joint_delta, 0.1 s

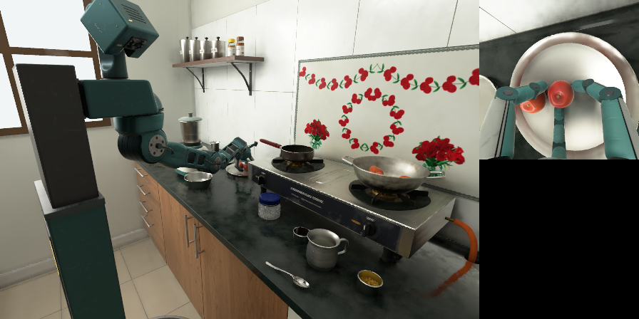R joints -20 59 41 31 -38 134, 765 286 31, 45 19 -87, -57 -69 -44, 48, tips 0 -32 153, 29 17 152, -28 16 153. Torso joints 500. Base. Camera -181 -695 503, 64 71 -30, 74 -67 0

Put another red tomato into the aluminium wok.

R500503490503506495491t500506500i496497500m504497500 B500500500
